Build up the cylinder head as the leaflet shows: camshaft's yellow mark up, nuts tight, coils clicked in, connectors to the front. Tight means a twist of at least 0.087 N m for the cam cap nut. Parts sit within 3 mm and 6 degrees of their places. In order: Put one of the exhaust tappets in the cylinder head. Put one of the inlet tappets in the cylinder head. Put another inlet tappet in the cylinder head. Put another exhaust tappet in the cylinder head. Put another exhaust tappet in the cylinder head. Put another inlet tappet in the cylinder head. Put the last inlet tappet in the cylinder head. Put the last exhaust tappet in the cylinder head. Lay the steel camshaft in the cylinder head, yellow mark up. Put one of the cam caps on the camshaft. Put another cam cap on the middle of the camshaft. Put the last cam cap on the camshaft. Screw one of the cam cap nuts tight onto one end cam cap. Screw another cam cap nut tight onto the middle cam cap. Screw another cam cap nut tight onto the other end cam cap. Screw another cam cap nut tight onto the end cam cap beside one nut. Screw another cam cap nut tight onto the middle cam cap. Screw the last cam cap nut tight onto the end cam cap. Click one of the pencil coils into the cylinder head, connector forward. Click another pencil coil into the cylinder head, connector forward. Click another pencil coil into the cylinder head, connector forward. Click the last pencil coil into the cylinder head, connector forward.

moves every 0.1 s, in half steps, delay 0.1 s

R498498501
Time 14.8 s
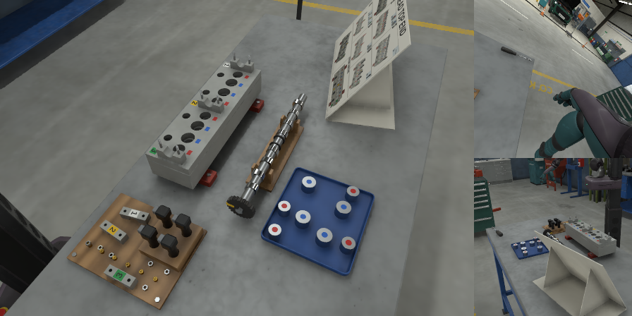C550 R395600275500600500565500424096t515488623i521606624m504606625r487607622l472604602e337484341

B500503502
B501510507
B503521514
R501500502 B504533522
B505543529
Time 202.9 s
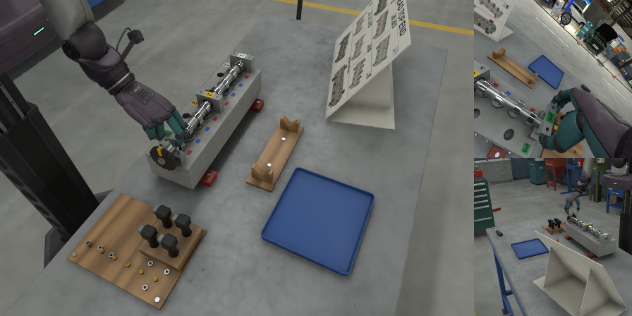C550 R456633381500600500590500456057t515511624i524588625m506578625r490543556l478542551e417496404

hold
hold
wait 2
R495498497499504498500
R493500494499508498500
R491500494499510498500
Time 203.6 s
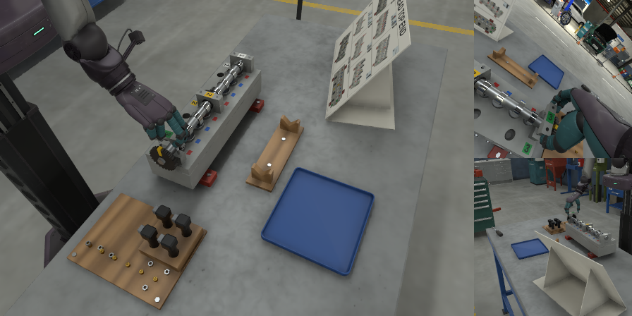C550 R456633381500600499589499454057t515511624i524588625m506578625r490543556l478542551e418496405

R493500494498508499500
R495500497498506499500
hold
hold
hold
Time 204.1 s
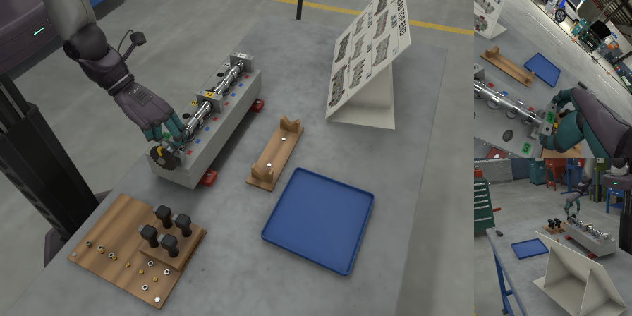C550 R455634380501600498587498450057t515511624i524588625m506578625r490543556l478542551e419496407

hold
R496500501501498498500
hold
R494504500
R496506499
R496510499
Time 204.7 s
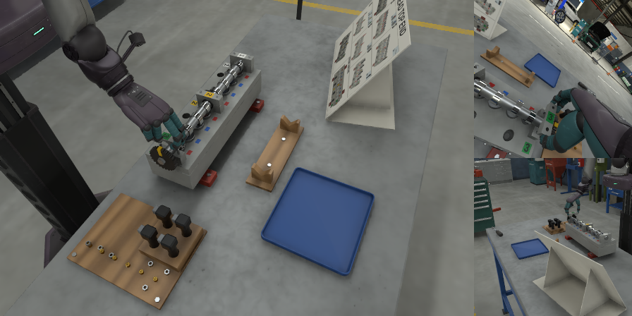C550 R455635381501600498587498451057t515511624i524588625m506578625r490543556l478542551e419497406

R498510499
R498512499
R498512499
R496514499
R496512499
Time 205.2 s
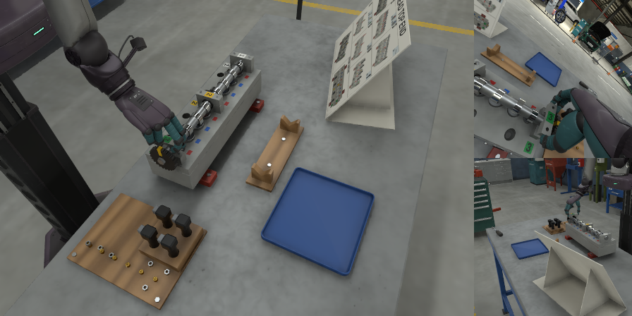C550 R455637381501600498587498451057t515511624i524588625m506578625r490543556l478542551e422500405

R496512499
R498512499
R498514499
R498514499
R496512499
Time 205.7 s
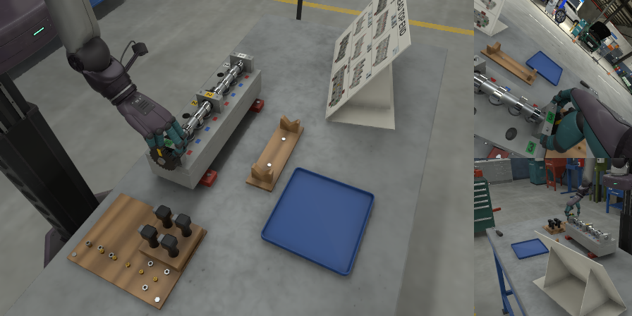C550 R455640381502600498587498451057t515511624i524588625m506578625r490543556l478542551e424503405

hold
hold
R498498499
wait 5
R496500499t501512499i498488500m501500500
Rt500502500i500498500m501500500
Rt500498500i500502500m500502500
Rt500496500i500504500m500504500
Rt500492500i500507500m500512500r500499501l500499501
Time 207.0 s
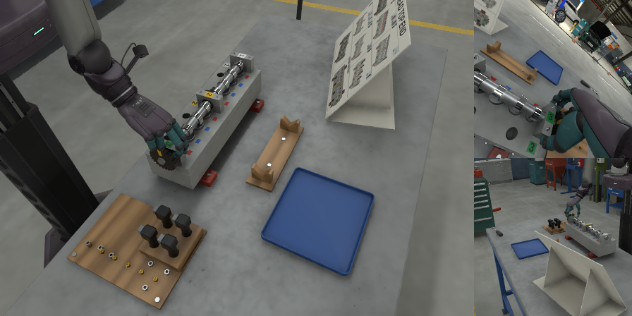C550 R455641381501600499587498451061t515509624i524591625m506579625r490543556l478542551e424503405

R498498499t500488500i499510500m500520500r500500503l500500503
Rt500491500i500505500m500520499r500499504l500499504
Rt500496500i500498500m500511499r500497504l501498506
Ri500496500m501500500r500498505
Rm500496501r500499505l500500502
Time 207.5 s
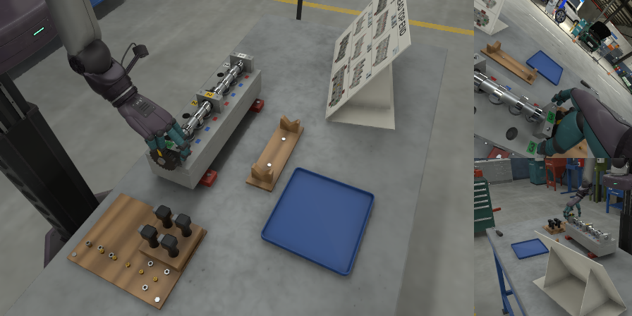C550 R455641381502600498587498451085t515498625i524596626m506600625r490540561l478540556e424503405

Rm500496501l500500502
Rr500500502
R498490499m500499500r500500501
R496472499r500500501
R495448495
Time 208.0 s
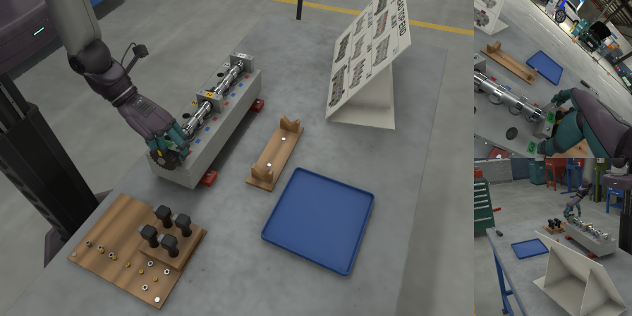C550 R455640381502600498587498451082t515498625i524595625m506596626r490540565l478540559e423502405

R489426487500498500500
R480418474l501499500
R468428457502494501500
R460446446503492503500
R464466447
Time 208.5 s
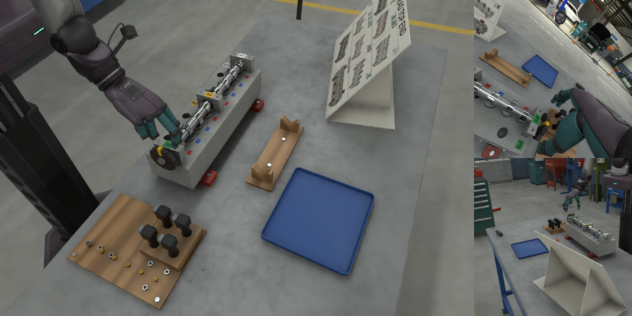C550 R452626376501600499588498453082t515498625i524595625m506596626r490540566l479539559e408489400

R471480460501496502500
R483490477
R492496492500498500500
hold
hold
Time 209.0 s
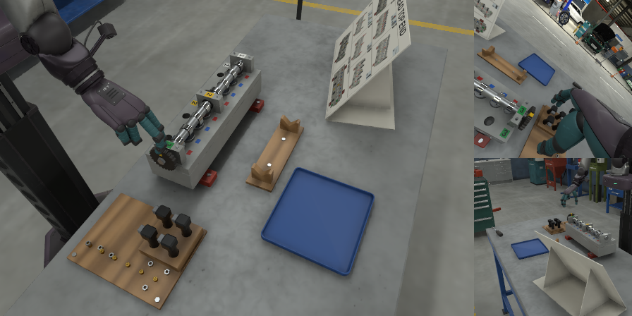C550 R447623370500600500589500455082t515498625i524595625m506596626r490540566l479539559e403486395

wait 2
Rt500498500i498503500m499489498
Rt500495500i495506500m499467487
Rt500492499i493508499m499452464
Rt501492498i494506498m501463458
Rm501483468
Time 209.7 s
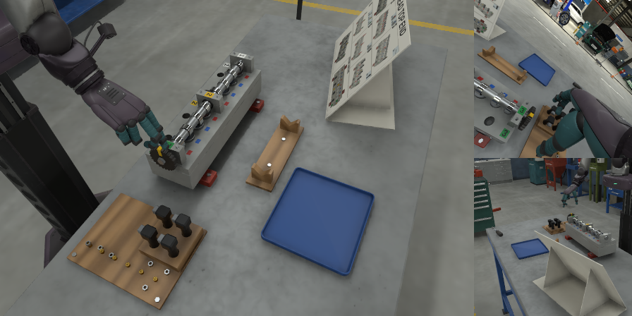C550 R448623370500600500589500455071t515492624i518603625m505552601r490540566l479539559e403486395

Rt500497499m501496487
Rm500498493
Rm500500495
B498501500
B492508500
